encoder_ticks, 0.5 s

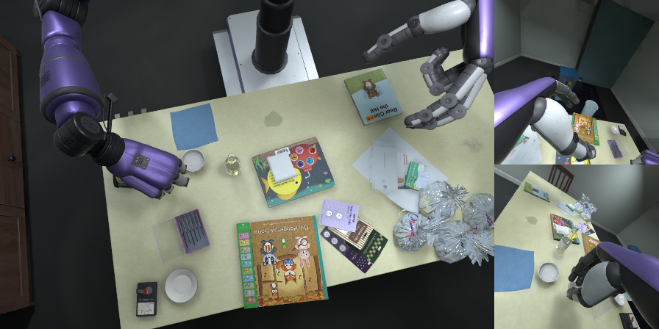R joints 23 52 -13 93 81 -77 -48, 704 -551 117, 1 -1 -100, 53 84 0, 17, tips 26 58 218, 42 100 219, 11 101 219, -18 73 103, -38 72 94. L joints 58 23 -35 124 39 -90 96, 740 18 551, 19 -77 -61, -97 -26 3, 137, tips 27 1 218, 42 -160 220, 11 -164 219, -18 -70 116, -37 -68 105. Torso joints 534. Camera 985 -352 1157, -24 6 -97, 22 98 0
2307,2637,1905,3103,2971,1177,1502,17,26,58,218,42,100,219,11,101,219,-18,73,103,-38,72,94,2704,2304,1645,3460,2489,1022,3145,137,27,1,218,42,-160,220,11,-164,219,-18,-70,116,-37,-68,105,534

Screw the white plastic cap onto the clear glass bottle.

2456,2600,1834,3068,3045,1008,1366,2,27,63,217,41,98,219,11,98,218,-18,73,103,-37,71,95,2588,2300,1591,3433,2425,1177,3096,96,26,-20,218,41,-138,219,11,-141,219,-18,-70,116,-37,-69,105,535
